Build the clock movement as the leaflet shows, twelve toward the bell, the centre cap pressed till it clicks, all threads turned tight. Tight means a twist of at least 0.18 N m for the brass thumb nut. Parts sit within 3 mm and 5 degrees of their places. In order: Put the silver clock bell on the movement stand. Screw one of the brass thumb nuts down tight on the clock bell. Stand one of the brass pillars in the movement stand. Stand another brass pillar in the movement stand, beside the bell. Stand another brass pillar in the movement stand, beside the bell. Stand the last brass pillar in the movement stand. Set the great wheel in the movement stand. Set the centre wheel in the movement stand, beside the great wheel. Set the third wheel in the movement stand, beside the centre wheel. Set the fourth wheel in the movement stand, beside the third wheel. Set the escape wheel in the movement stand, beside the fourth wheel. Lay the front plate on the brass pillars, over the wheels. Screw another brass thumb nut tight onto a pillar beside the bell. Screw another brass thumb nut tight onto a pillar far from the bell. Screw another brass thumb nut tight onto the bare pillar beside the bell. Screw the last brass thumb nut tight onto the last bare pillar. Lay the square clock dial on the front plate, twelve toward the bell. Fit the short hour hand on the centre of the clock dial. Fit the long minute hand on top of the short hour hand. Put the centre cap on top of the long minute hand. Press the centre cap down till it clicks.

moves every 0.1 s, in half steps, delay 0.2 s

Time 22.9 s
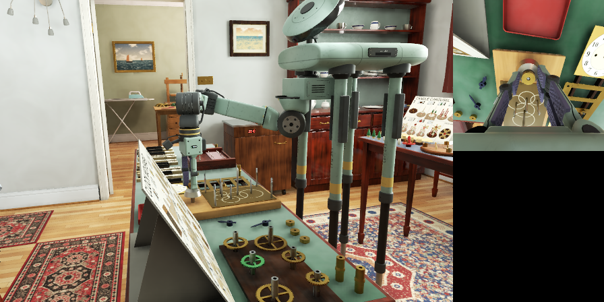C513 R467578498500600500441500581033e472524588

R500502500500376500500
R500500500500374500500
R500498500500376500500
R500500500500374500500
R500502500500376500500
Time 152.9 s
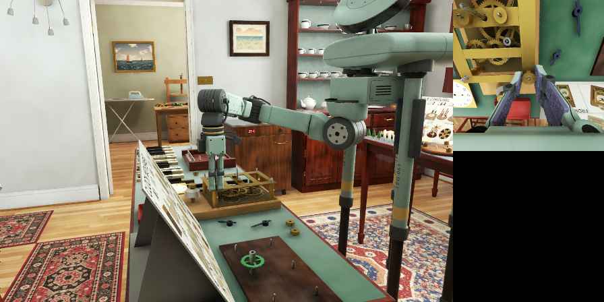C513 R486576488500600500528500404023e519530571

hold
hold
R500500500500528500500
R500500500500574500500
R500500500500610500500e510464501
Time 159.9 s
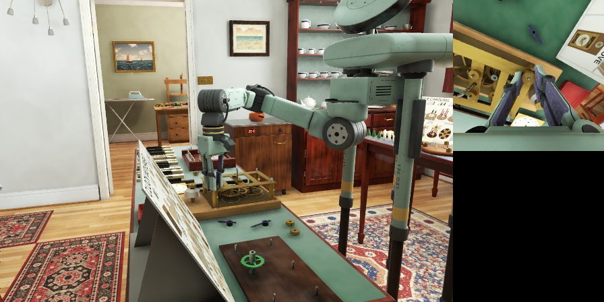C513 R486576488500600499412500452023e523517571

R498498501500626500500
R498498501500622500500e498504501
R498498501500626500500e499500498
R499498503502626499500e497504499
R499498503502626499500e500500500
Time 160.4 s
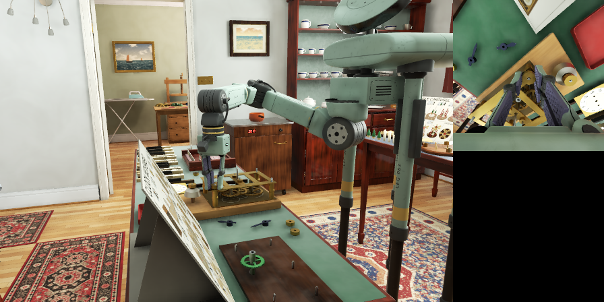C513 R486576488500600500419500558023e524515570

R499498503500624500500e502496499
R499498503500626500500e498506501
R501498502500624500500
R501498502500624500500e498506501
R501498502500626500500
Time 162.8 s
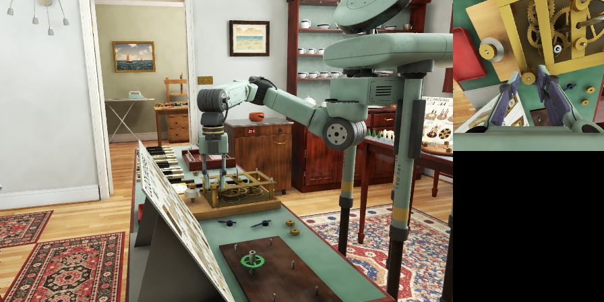C513 R486575488500600500600500505033e525511569

R540448474500442500500
R561458461500414500504
R572472457500402500500
R575486455502398499500e473522479
R575494455502398499500e467530473
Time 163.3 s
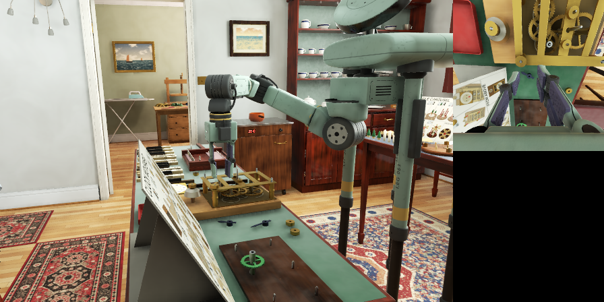C513 R495564482500600500587501548035e524510567

R576498452499396498500
R574500453499396498500
R574502456500398500500
R577504454500394500500
R574508453502396499500e461530439
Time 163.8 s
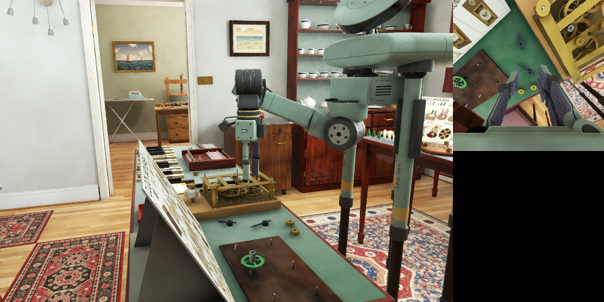C513 R514563470500600500514500599037e516516558

R574518453501396497500e466522436
R569534456499402498500e478506443
R563552462500412500500
R550566470500432500500
R536580478499452498500
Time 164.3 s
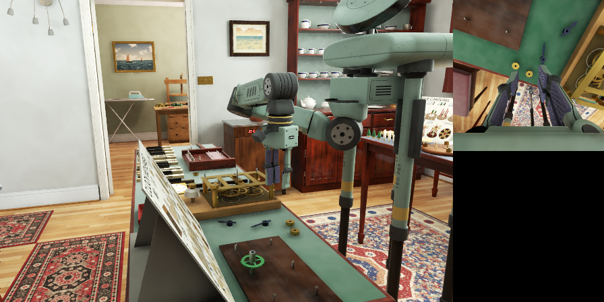C513 R533568459500600500430499571037e508521543

R521576488499472498500
R511566496499486498500
R503542498
R500518500
R500504500
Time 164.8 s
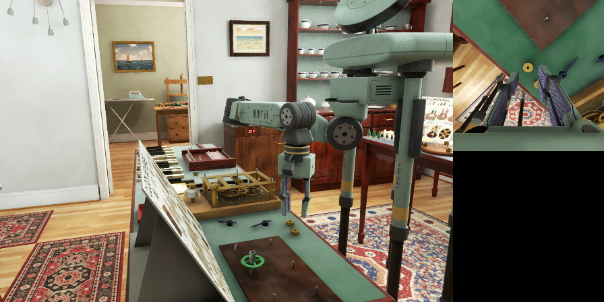C513 R541586455500600501411500545037e505530537

hold
hold
R500522500
R500544500
R500550500
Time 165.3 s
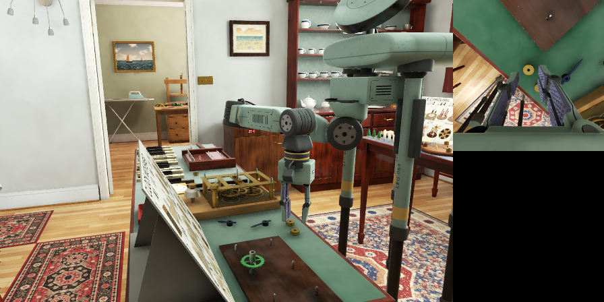C513 R541589454500600500411500545037e505531537

R500540500498500501473
R500522500
hold
hold
R500500500
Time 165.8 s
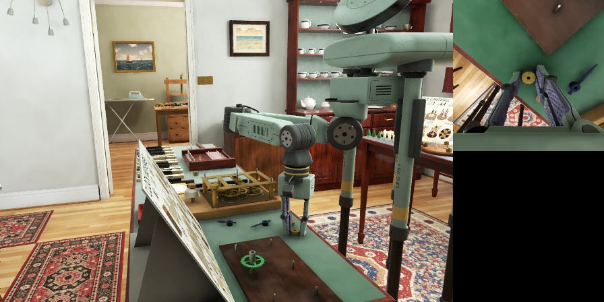C513 R541598454500600500411500545024e504535537

hold
R500496500
R500476500
R500450500
R499414503500496500500e507464503
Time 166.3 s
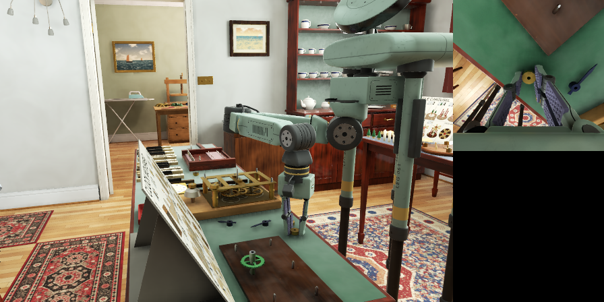C513 R541596454500600500411500545023e504534537

R497386511502490499500e510456508
R490380534502468499500
R483390561502442499500e527460565
R477418586500416500500e541470599
R475448602500402500500e543506607
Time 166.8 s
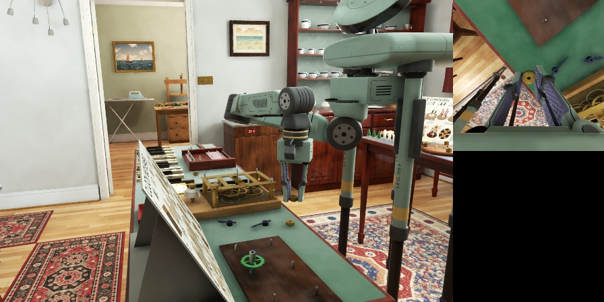C513 R539569461500600499403500524023e508524545

R473476610503394501500e536554602
R473494607503396501500e542560594
R473500603503398501500e548562592
R474500604503400501500e561550589
R475502602503402501500e559560574
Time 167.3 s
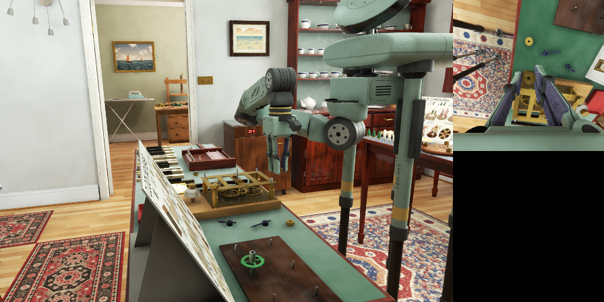C513 R532562488500600499421499439023e520534572

R474502600503402501500e570548577
R474502600502402499500e586528581
R475502599503406501500e598502578
R477508598501404502500e604502573
R476514596501404502500e603508559
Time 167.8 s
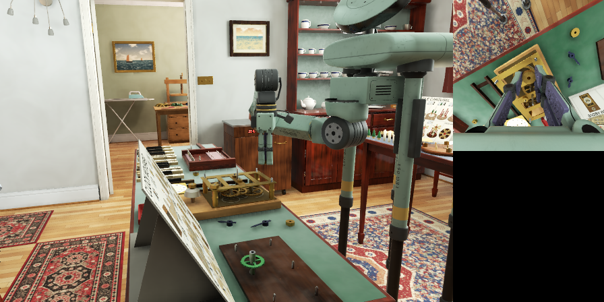C513 R526562514500600499496499400023e540544592

R478524588503414501500e594512548
R484534563503438501500e573508533
R492536533500466500500e548500522
R497522511500486500500
hold
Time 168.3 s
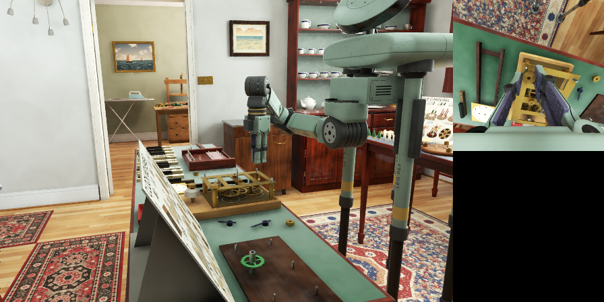C513 R521569532500600500555499417023e561546603

hold
R497506499e507492503
R497512499e508486505
R498516501e511486503
R500514500e515488505
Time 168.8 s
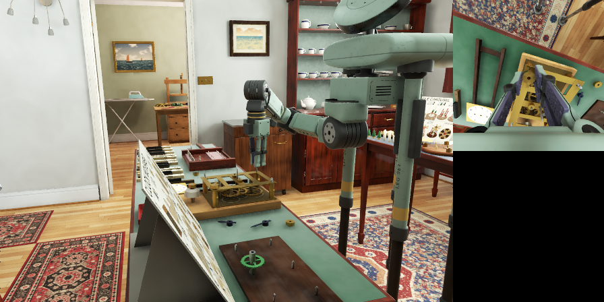C513 R521571532500600500557500418023e563545604

R500508500e509490507
hold
hold
hold
R500510500e505498501
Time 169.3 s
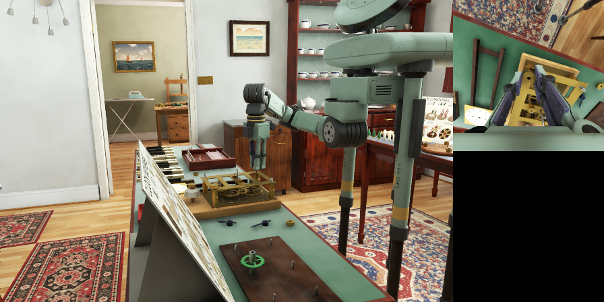C513 R521573532500600500557499418023e565543605

R500518500501508502500e516480504
R500514500501544502500e526454505
R498506501500586500500e525446503
R498506501500610500500
R498506501500618500500
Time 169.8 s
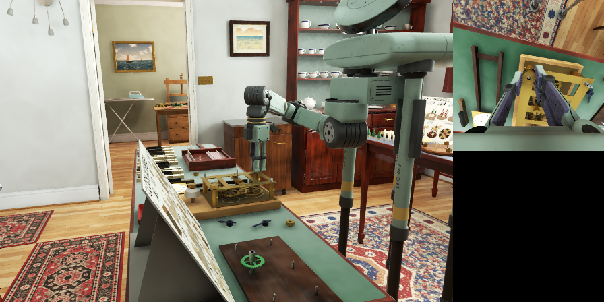C513 R521575532500600500530500405023e569535606

R497506499500620500500e521448497
R497506499500618500500
R497506499500618500500
R497506499500618500500e515462493
R496506500500620500500
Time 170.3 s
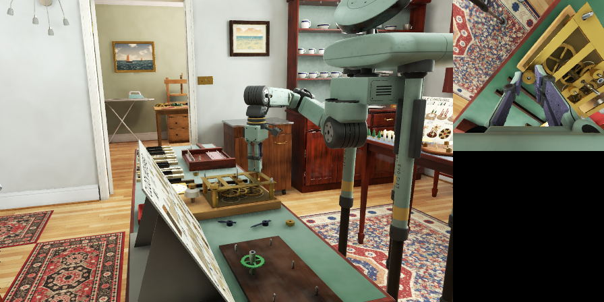C513 R521575532500600500432500426023e575522605

R496506500500620500500
R496506500500622500500e516456488
R496506500501618502500e502490496
R496506500501618502500e499498498
R496506500500620500500e496504500
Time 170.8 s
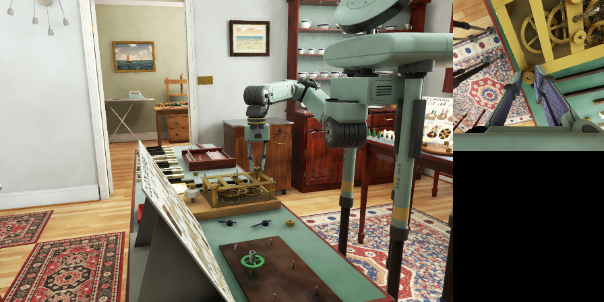C513 R521575532500600500403500523023e578513602

R496506500500620500500e497500499
R497506502500616500500e499500498
R497506502500620500500e498504501
R497506502500620500500e499498498
R497506502500620500500e495506499
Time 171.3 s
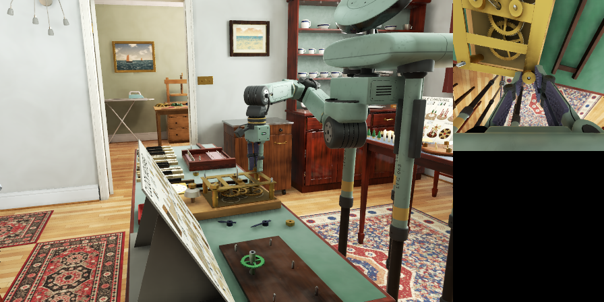C513 R521575532500600500472500596023e578513602

R497504502502618499500e497500499
R497504502502618499500e496502500
R498504504500622500500e500502500
R498504504500618500500e502498499
R498504504502620499500e497502499
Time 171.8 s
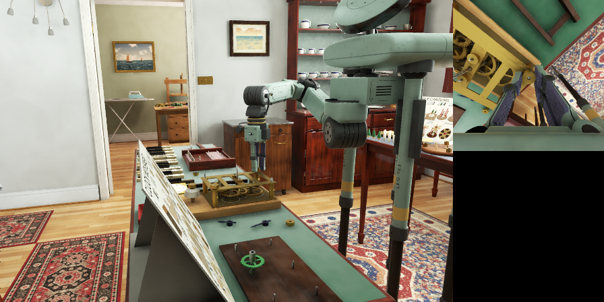C513 R521575532500600499570500572023e578513602

R498504504502618499500e501492497
R499504503502616499500
R499504503502576499500
R499504503502532499500
hold
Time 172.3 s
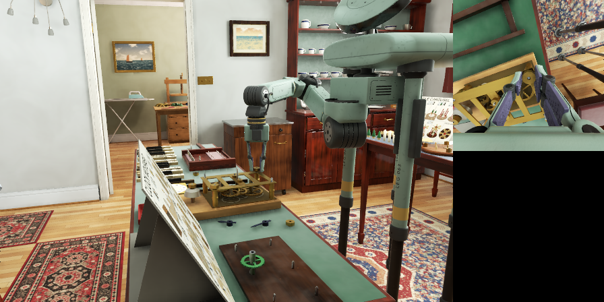C513 R521575532500600500599500485023e580508601

hold
R498504501500500500510
hold
hold
hold
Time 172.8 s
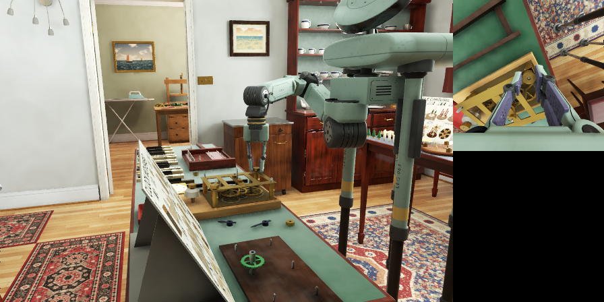C513 R521576532500600500598500482029e580508601

R500500500500496500500
R500500500500456500500
R500500500500408500500e479552515
R500500500501382502500
R500500500500376500500
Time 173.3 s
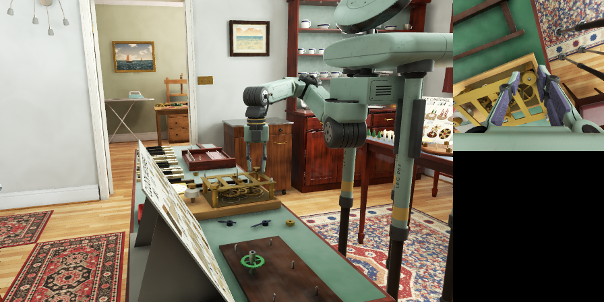C513 R521576532500600500599500514033e578513602

R500500500500374500500
R500500500500376500500
R500502500501374502500
R500502500501378502500e492522502
R500500500502378499500e497504502
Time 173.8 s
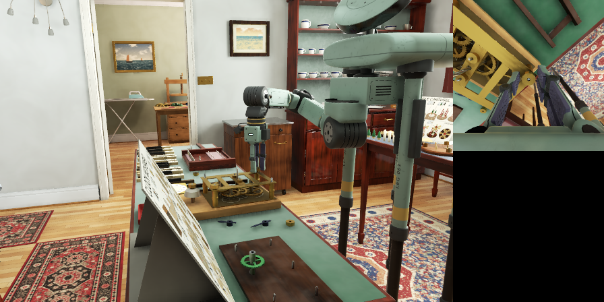C513 R521576532500600500530500595033e573528605

R500500500502378499500e497496499
R500500500500376500500e502494499
R500500500500372500500e501502502
R500500500500372500500e503496501
R500500500500374500500e498508501
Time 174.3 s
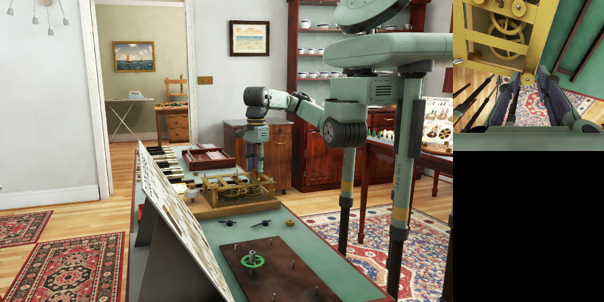C513 R521576532500600500429500570033e572529605

R500500500500376500500e503498501
R500500500500374500500e501502502
R500500500500374500500e502494499
R500500500500374500500e498506501
R500500500500376500500e500500500
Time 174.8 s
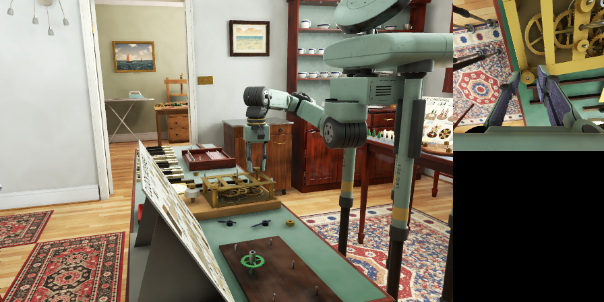C513 R521576532500600500406500465033e572529605

R500500500500374500500e500500500
R500500500500376500500e500500500
R500500500500380500477e495506499
R500500500500420500500e497502499
hold
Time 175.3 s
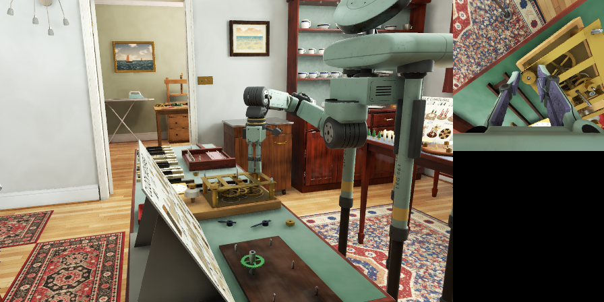C513 R521576532500600500489500401033e572529605

hold
hold
R500500500500500500500
R500500500500506500500
R500500500500544500500
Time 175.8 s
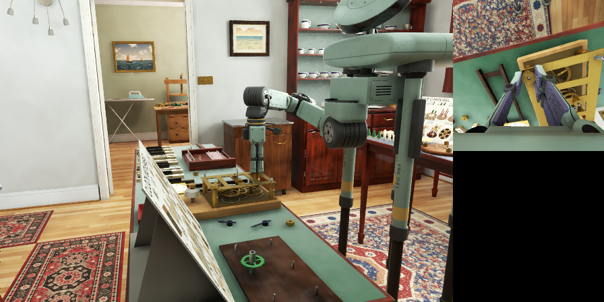C513 R521576532500600500504500400023e572529605

R500500500500592500500
R500500500500618500500e523442491
R500500500500624500500
R500500500500626500500
R500500500500624500500e515454486
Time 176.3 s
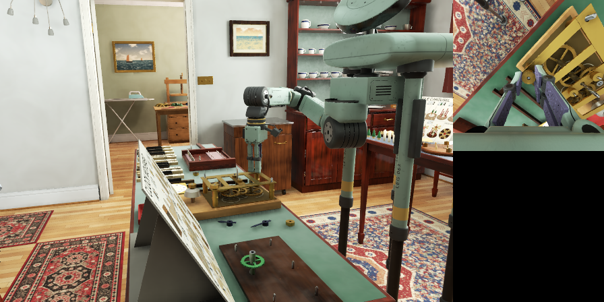C513 R521576532500600500433500426023e576519604

R497500499500622500500e507474491
R497500499500626500500e497498499
R497500499500626500500e497500499
R497500499500624500500e500498500
R496500498500624500500e497500499
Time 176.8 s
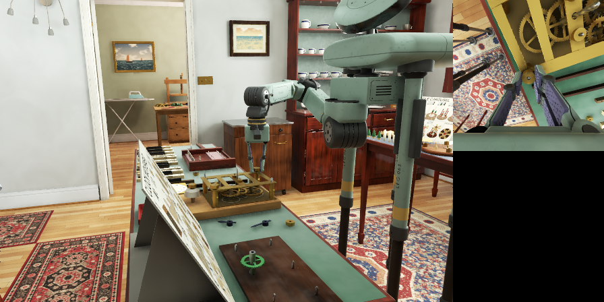C513 R521576533500600500404500528023e578513602

R495500499500626500500e498498501
R496500500500624500500e496504500
R496500500500626500500e497504502
R494500501501626502500e498500501
R494500501501626502500e497506502
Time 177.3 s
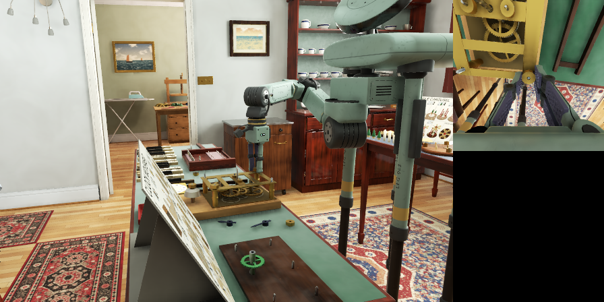C513 R521576532501600500482500598023e578513602

R494500501501624502500e500500500
R495500503501626502500e502498499
R495500503501626502500e499506503
R495498503501626502500e500500500
R496498505503626501500e497500499
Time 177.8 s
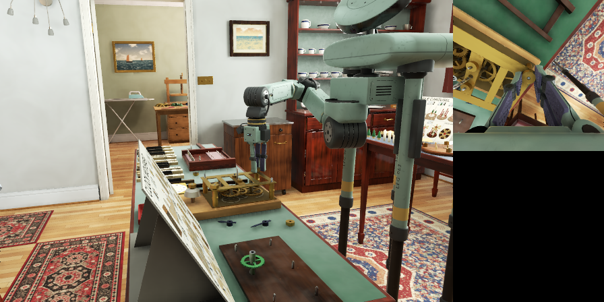C513 R521576532500600499581500559023e578513602

R496498505502620499500
R498498504502580499500
R498498504503534501500
hold
hold
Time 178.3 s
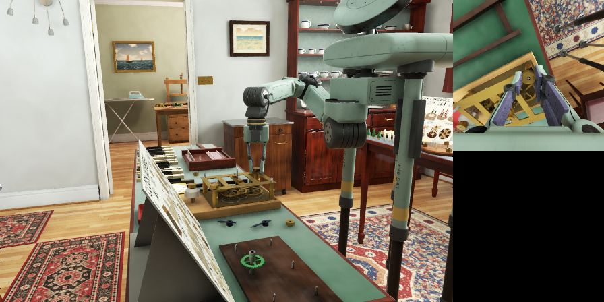C513 R521576532500600500598500482023e579509601

R498498504500500500510
hold
hold
hold
R500500500501494502500e498508504
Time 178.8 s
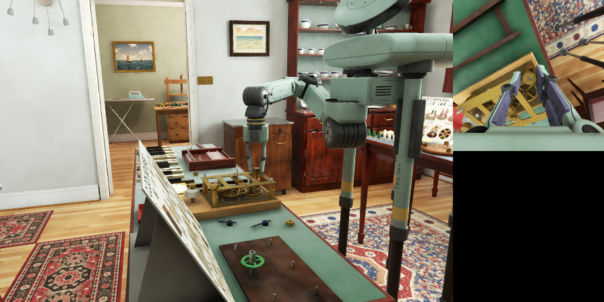C513 R521576532500600499598499481033e579509601

R500500500501454502500e490530511
R500500500500408500500
R500502500500380500500
R500502500500376500500
R500500500502376499500
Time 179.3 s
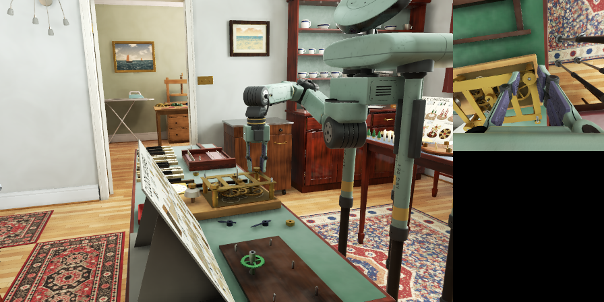C513 R521576532500600500594500535033e576518604

R500500500502376499500e473560509
R500500500500374500500e489530504
R500500500500374500500
R501500502501376502500e502498499
R500500500500374500500e500500500
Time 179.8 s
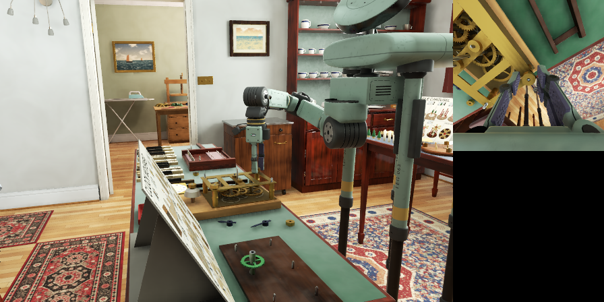C513 R521576532500600500510500600033e572529605

R500500500500374500500e504490500
R500500500500374500500e497506499
R500500500500376500500e500502500
R500500500500372500500e503498501
R500500500500374500500e499498498
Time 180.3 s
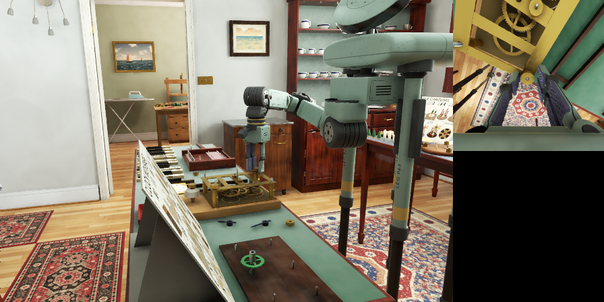C513 R521576532500600500415500552033e572529605

R500500500500374500500e500500500
R500500500500378500500e497504499
R500500500500378500500e502494499
R500500500500374500500e501502502
R500500500500376500500e502494499
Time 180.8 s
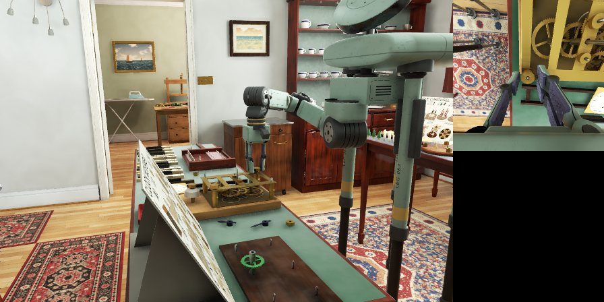C513 R521576532500600500416500446033e572529605

R500500500500374500500e496510500
R500500500500380500477e499496498
R500500500500418500500
Re504490500
R500500500500494500500
